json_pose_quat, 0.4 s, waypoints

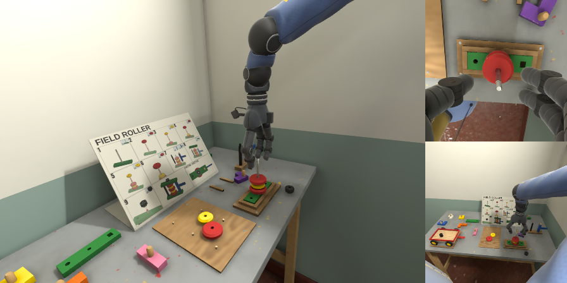R 679 23 151, 0 1 -100, 65 -76 -1, 58, tips 0 -40 177, 15 40 178, -15 41 178. Base. Camera 124 276 423, 93 -19 -32, -22 -97 -7
{"arm": {"position": [0.679, 0.023, 0.151], "rotation": [0.003, -0.939, -0.344, -0.001], "gripper": 0.058, "thumb": [0.000, -0.040, 0.177], "index": [0.015, 0.040, 0.178], "middle": [-0.015, 0.041, 0.178]}, "base": [0.000, 0.000, 0.000]}

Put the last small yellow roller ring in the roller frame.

{"arm": {"position": [0.662, 0.073, 0.180], "rotation": [-0.001, -0.940, -0.340, 0.000], "gripper": 0.059, "thumb": [0.000, -0.041, 0.177], "middle": [-0.015, 0.040, 0.178]}}
